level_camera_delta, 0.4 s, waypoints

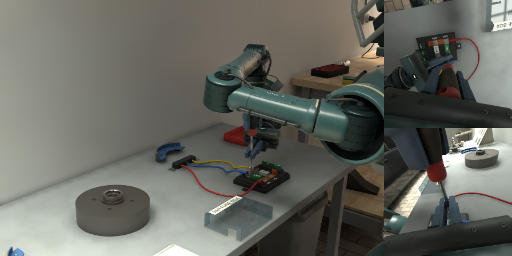R 192 552 1437, -46 30 -84, -88 1 48, 7. L 193 457 1440, 1 100 0, -87 1 -49, 33. Base. Camera 652, 1 31 95, 100 -2 0

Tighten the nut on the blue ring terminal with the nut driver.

R500500499500500500501 L501499501502569500512 B500500500
